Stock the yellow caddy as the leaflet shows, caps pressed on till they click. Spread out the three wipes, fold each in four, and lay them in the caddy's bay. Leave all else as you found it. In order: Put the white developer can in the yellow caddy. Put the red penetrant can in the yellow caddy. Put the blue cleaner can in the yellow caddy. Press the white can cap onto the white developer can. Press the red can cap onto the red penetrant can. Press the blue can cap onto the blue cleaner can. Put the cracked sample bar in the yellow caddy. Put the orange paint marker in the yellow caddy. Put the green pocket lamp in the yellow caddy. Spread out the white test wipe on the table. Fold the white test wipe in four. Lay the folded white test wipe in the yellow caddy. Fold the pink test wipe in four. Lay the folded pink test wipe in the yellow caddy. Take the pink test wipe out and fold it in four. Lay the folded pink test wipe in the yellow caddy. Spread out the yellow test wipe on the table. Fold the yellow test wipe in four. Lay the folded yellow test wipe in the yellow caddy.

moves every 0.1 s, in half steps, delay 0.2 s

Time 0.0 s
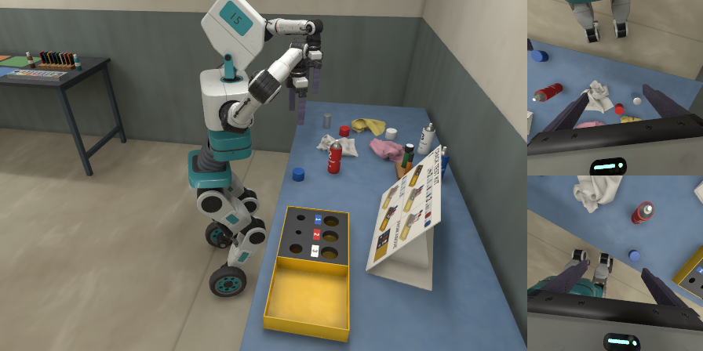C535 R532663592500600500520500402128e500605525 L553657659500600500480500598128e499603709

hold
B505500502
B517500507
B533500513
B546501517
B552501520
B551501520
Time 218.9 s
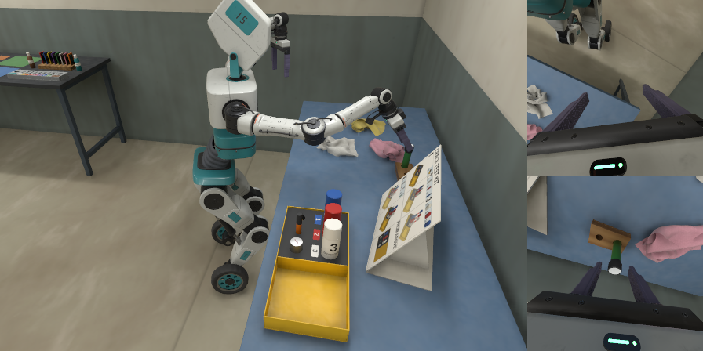C535 R649692581555583503494500600063e545657550 L520662729500600500457500590128e463627767

R509514501
R509514501
R511514502
R512514500501500498495
R509512501
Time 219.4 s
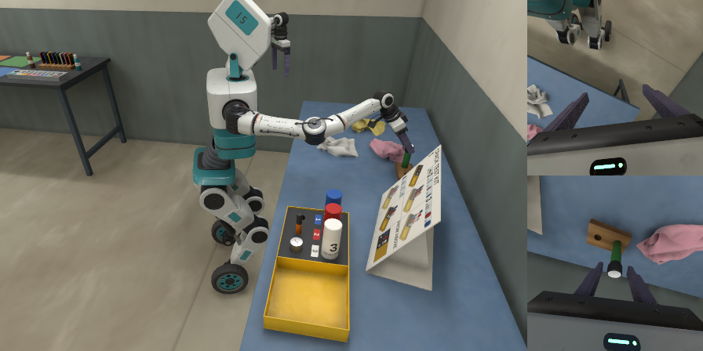C535 R652696581555583503494500600057e546658553 L520662729500600500457500590128e463627767

R505510499
R504506500
hold
R502502501
hold
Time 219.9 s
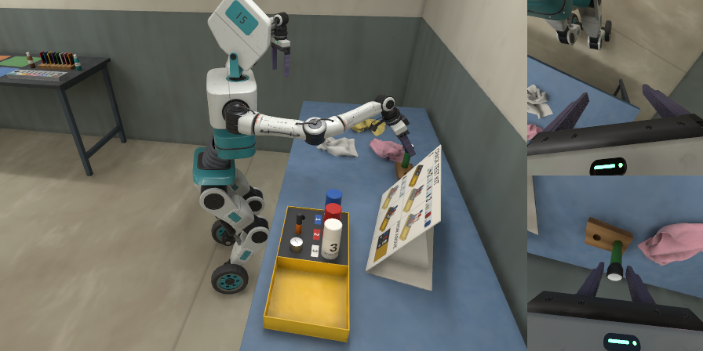C535 R653698581556583504494500600052e547659554 L520662729500600500457500590128e463627767

hold
hold
R500500500500500500491
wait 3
R500500500500500500491
hold
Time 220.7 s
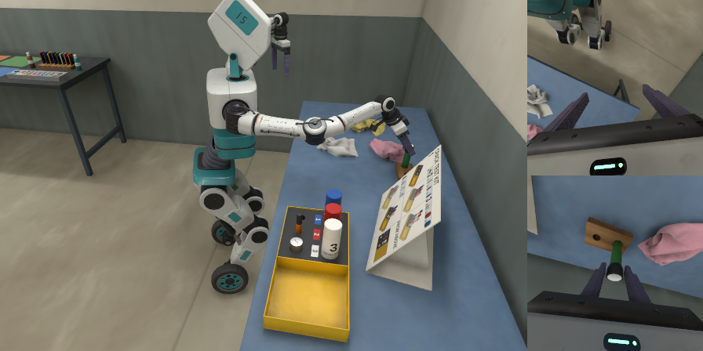C535 R653698581556583504494500600043e547659554 L520662729500600500457500590128e463627767

R500500500500500500491
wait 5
R500496500
R500492500
R500486500
R499482502
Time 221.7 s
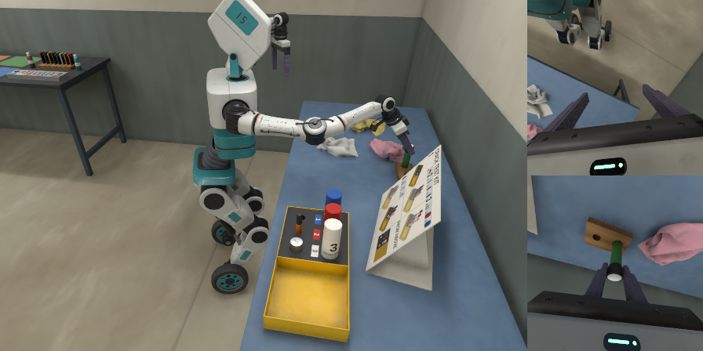C535 R653698581556583504494500600035e547659554 L520662729500600500457500590128e463627767

R499480502
R500480500
R498478499
R498478499
R494476499
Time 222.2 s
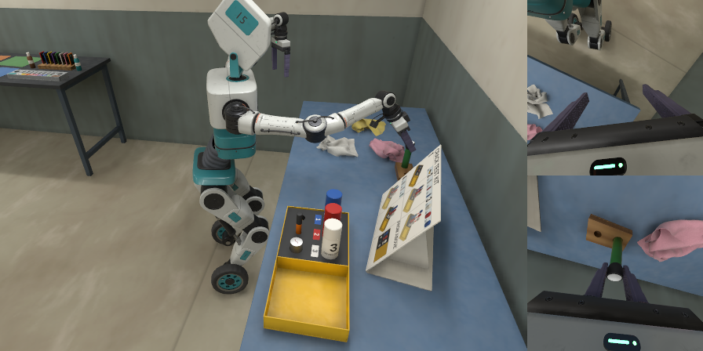C535 R653693581556583504494500600035e547656555 L520662729500600500457500590128e463627767

R489476498
R486476496
R481476496
R475476495
R467480493
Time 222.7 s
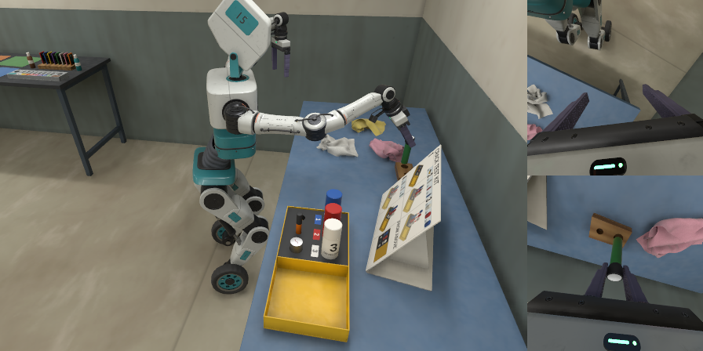C535 R651687581556583504494500600035e546654552 L520662729500600500457500590128e463627767

R457488486
R447496480499502502500
R439498478
R436500479
R437502477
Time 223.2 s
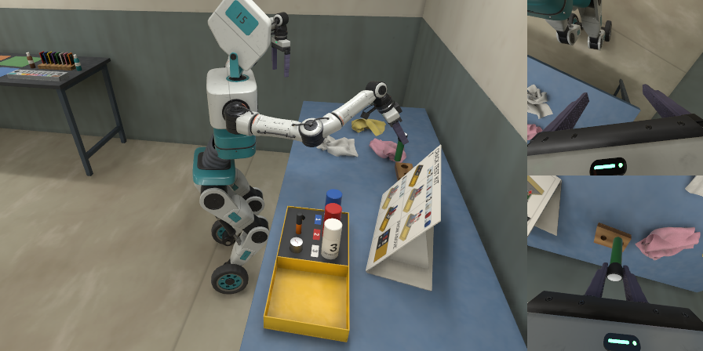C535 R639683577556583503495500600035e540656539 L520662729500600500457500590128e463627767

R439502478501502503500
R439502478
R437500477
R435500476
R435502476502502501500e457496454
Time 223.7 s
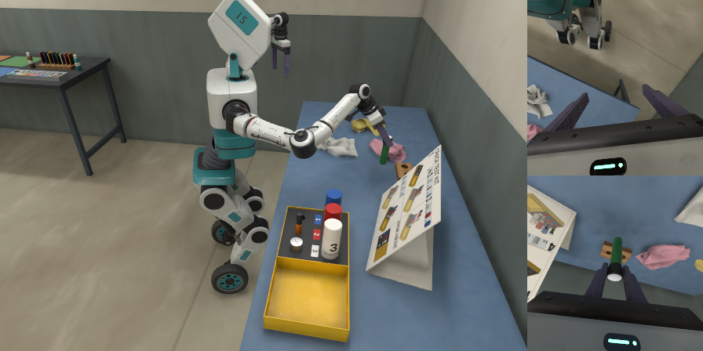C535 R622683571556583502496500600035e530659525 L520662729500600500457500590128e463627767

R437502477
R439500478500502500500
R441500475499504502500
R442500468499508502500
R442500464501512503500
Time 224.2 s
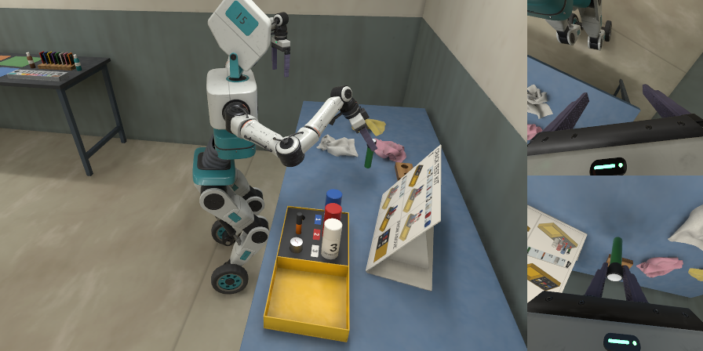C535 R604683565557582501498500600035e518659513 L520662729500600500457500590128e463627767

R444500461502514501500
R448500458500516500500
R448500458499516502500
R447500455499516502500
R447500455499518502500
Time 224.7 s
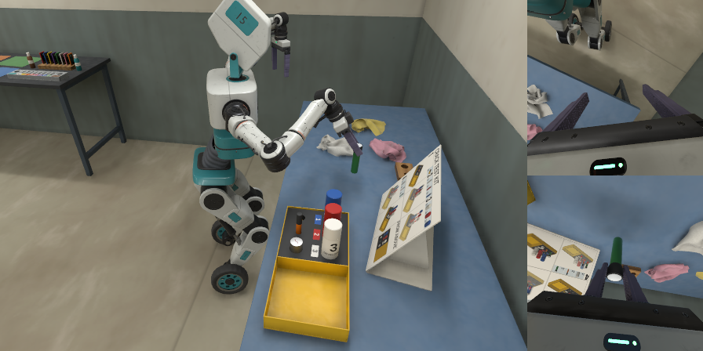C535 R589683554556583494511500599035e505658505 L520662729500600500457500590128e463627767

R448500458502518501500
R448500458502516501500
R447500455499516502500
R446500457499518502500
R446498457500518500500
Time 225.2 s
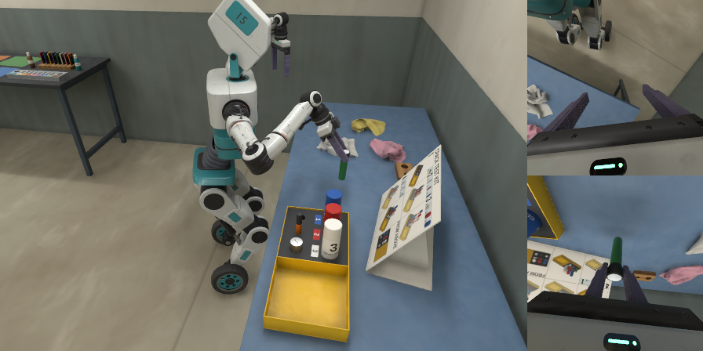C535 R575684542554583486526499597035e489656500 L520662729500600500457500590128e463627767

R447498455500518500500
R449498456500516500500
R451498457499518502500
R454498457499520502500
R459496455500520500500e457500503
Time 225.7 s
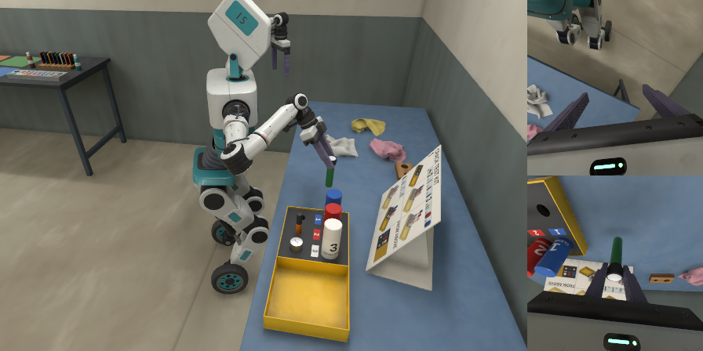C535 R560683530551583477542500591035e472654498 L520662729500600500457500590128e463627767

R459496455500522500500e460504502
R459496455500522500500
R461494456500522500500
R461494456499522502500
R462494457499522502500
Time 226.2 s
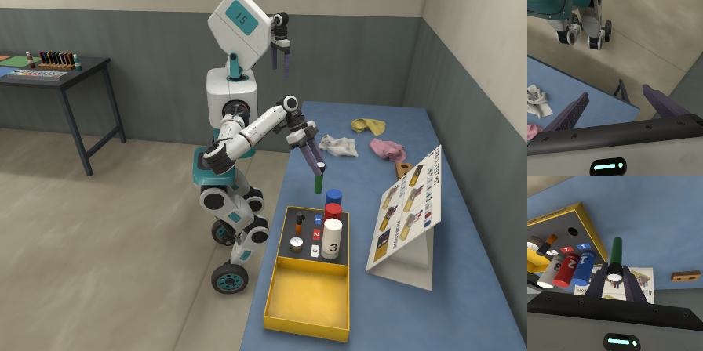C535 R549682517545583467559499581035e460654499 L520662729500600500457500590128e463627767

R463496456500522500500
R465496457500520500500
R470496460500516500500
R477498464499512502500e469486510
R483500465499510502500e472484509
